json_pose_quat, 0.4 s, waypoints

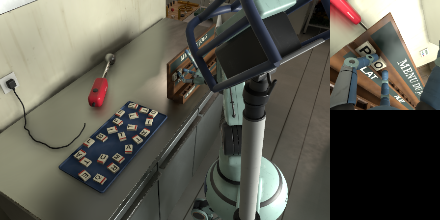R 302 -487 161, 95 -32 -1, -28 -84 46, 100, tips 0 -26 146, 98 57 127, -31 18 147. Base. Camera 24 723 971, 22 -72 -66, -96 -29 -1
{"arm": {"position": [0.302, -0.487, 0.161], "rotation": [0.273, 0.709, 0.054, 0.648], "gripper": 0.100, "thumb": [0.000, -0.026, 0.146], "index": [0.098, 0.057, 0.127], "middle": [-0.031, 0.018, 0.147]}, "base": [0.000, 0.000, 0.000]}

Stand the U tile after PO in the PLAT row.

{"arm": {"position": [0.303, -0.432, 0.169], "rotation": [0.229, 0.804, -0.085, 0.542], "thumb": [0.000, -0.027, 0.147], "index": [0.097, 0.056, 0.126], "middle": [-0.030, 0.018, 0.147]}}
